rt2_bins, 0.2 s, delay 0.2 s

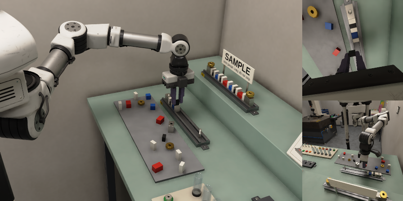R 819 -18 91, 1 -1 -100, 94 -34 1, 19. Base. Camera 5 -752 751, 58 63 -52, 74 -67 1

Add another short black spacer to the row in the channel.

0 129 128 125 128 128 128 229 128 128 128
